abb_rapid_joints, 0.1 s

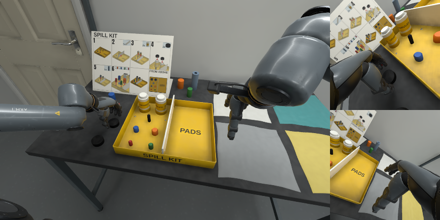R joints 74 61 -46 122 -114 97 -110, 465 -60 214, 0 0 -100, 100 0 0, 96, tips 17 -13 122, 29 106 124, 6 107 125, -18 107 121. L joints 16 108 -44 128 48 -30 62, 502 374 35, 0 0 -100, -100 4 0, 60, tips 17 -8 123, 27 -85 125, 6 -85 124, -16 -85 121. Torso joints 612. Base. Head 17 43. Camera 129 25 522, 69 22 -69, 30 -95 0
T_ROB_R: MoveAbsJ [74.4,61.3,-45.8,122.0,-113.7,96.5,-110.0], vmax, fine, tool0;
T_ROB_R: g_MoveTo 96.0;
T_ROB_R: Set_thumb [16.8,-12.7,121.9];
T_ROB_R: Set_index [29.1,105.9,123.5];
T_ROB_R: Set_middle [5.6,107.0,124.6];
T_ROB_R: Set_ring [-18.0,106.8,121.1];
T_ROB_L: MoveAbsJ [15.6,108.4,-44.0,128.3,48.3,-29.9,61.7], vmax, fine, tool0;
T_ROB_L: g_MoveTo 60.2;
T_ROB_L: Set_thumb [17.1,-8.5,123.3];
T_ROB_L: Set_index [27.0,-85.1,124.7];
T_ROB_L: Set_middle [5.6,-85.3,124.4];
T_ROB_L: Set_ring [-16.0,-85.2,120.9];
Set_torso [612.1];
Set_base [0.0,0.0,0.0];
Set_head [17.3,43.4];

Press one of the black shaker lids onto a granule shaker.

T_ROB_L: MoveAbsJ [15.6,108.2,-44.0,128.2,48.0,-29.9,61.8], vmax, fine, tool0;
T_ROB_L: g_MoveTo 60.0;
T_ROB_L: Set_thumb [17.2,-8.8,123.3];
T_ROB_L: Set_index [27.1,-84.9,124.7];
T_ROB_L: Set_middle [5.6,-85.5,124.5];
T_ROB_L: Set_ring [-16.1,-85.0,120.8];
